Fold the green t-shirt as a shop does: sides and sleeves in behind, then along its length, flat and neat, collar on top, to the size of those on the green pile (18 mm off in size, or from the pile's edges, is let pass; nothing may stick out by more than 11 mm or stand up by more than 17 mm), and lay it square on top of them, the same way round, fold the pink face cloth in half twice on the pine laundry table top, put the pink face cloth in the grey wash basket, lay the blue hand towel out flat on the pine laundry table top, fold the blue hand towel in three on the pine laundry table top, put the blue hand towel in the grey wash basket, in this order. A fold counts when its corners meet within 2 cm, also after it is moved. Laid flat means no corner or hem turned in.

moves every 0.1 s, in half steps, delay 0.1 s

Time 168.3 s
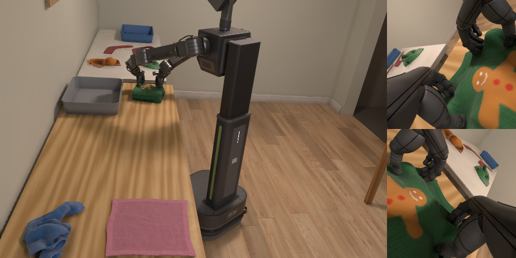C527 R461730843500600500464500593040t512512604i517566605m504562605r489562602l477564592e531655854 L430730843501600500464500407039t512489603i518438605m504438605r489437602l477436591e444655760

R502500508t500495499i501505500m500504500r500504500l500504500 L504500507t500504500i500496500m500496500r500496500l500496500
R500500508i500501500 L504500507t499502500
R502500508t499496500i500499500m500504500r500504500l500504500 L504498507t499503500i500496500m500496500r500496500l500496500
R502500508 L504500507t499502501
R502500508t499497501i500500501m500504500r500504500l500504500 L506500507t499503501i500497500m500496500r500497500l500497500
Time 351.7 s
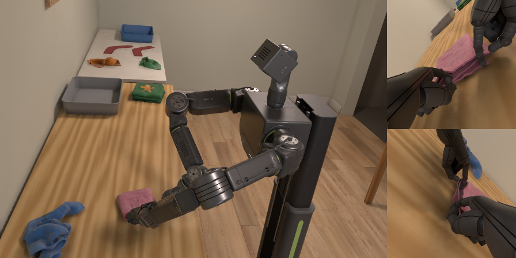C527 R498740531500600500401500488000t528565579i524593602m504534554r492531549l482532546e498651590 L472740510491598515552517416000t527434579i524407602m504466553r491469549l482468546e527648451

hold
Ri501499500
hold
L502498501
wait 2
R502502501 L500500502
L500502502
hold
R500502500 L501502504
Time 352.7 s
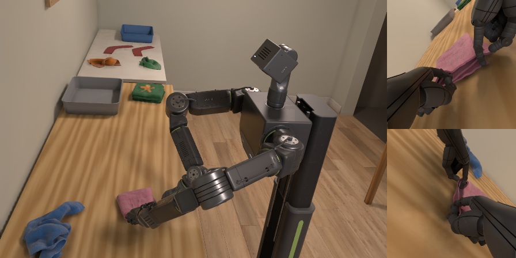C527 R498741531500600500401500489000t528565579i524593602m504534554r492531549l482532546e498652590 L471740510491598515552517416000t527434579i524407602m504466553r491469549l482468546e526648451

L501502504
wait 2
R502502501
hold
R502504501
Ri500498501
R500502502 L500500500i499501500
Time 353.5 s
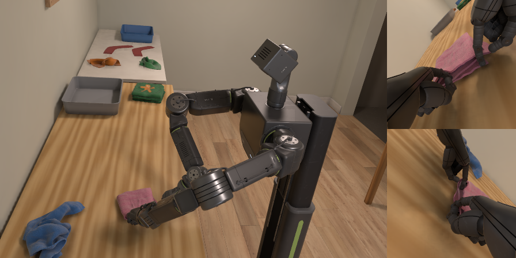C527 R498741531499600500401499489000t528565579i524593601m504534554r492531549l482532546e498652590 L471741510491598515552517416000t527434579i524407602m504466553r491469549l482468546e526649451

L496502499
L494502499
L494502499500500500500
Ri500497501 L494502499
L496502499
L494500499
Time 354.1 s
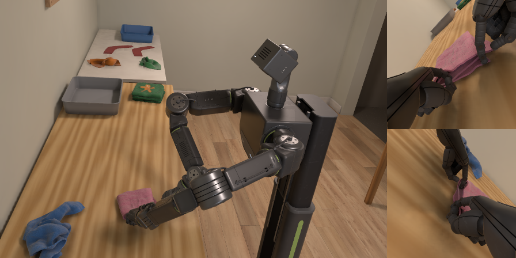C527 R498741531499600500401499488000t528565579i524593602m504534554r492531549l482532546e498652590 L470742510491598515552518416000t527434579i524408602m504466553r491469549l482468546e526649452

L494500499500500500500i501500500
L494500499
L494502499
L494502499i499501501
L494502499
